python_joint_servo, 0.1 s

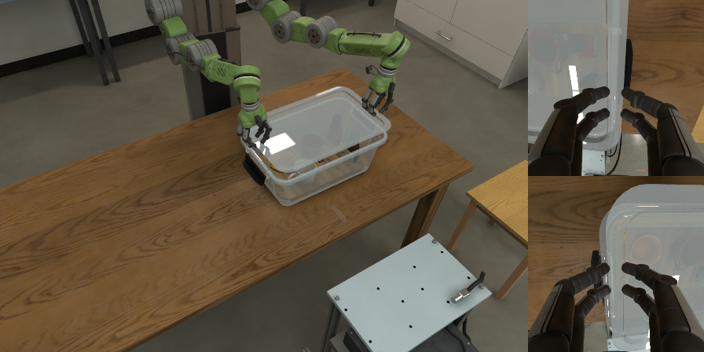R joints -15 48 48 14 61 -141 -30, 644 -16 962, -3 10 -99, -20 97 10, 16, tips 19 -16 146, 18 16 146, -18 16 146, -18 -16 146. L joints 27 55 36 17 62 -142 -48, 626 450 962, 1 -10 -99, -20 97 -10, 16, tips 18 15 145, 18 -17 146, -18 -17 146, -18 15 146. Torso joints 624. Base. Camera 1701 -340 1939, -66 22 -72, 32 95 0
right.servo_j([-0.265, 0.831, 0.831, 0.248, 1.063, -2.455, -0.525])
right.gripper.move(0.016)
right.move_thumb(0.019, -0.016, 0.146)
right.move_index(0.018, 0.016, 0.146)
right.move_middle(-0.018, 0.016, 0.146)
right.move_ring(-0.018, -0.016, 0.146)
left.servo_j([0.472, 0.965, 0.633, 0.292, 1.074, -2.485, -0.832])
left.gripper.move(0.016)
left.move_thumb(0.018, 0.015, 0.145)
left.move_index(0.018, -0.017, 0.146)
left.move_middle(-0.018, -0.017, 0.146)
left.move_ring(-0.018, 0.015, 0.146)
torso.move(0.624)
base.move(0.000, 0.000, 0.000)

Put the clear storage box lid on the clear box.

right.servo_j([-0.257, 0.829, 0.826, 0.254, 1.061, -2.451, -0.535])
right.gripper.move(0.001)
right.move_thumb(0.019, 0.006, 0.135)
right.move_index(0.018, -0.014, 0.131)
right.move_middle(-0.018, -0.013, 0.132)
right.move_ring(-0.018, 0.016, 0.129)
left.servo_j([0.466, 0.967, 0.625, 0.295, 1.069, -2.477, -0.831])
left.gripper.move(0.001)
left.move_thumb(0.018, -0.007, 0.134)
left.move_index(0.018, 0.012, 0.132)
left.move_middle(-0.018, 0.013, 0.131)
left.move_ring(-0.018, -0.015, 0.130)
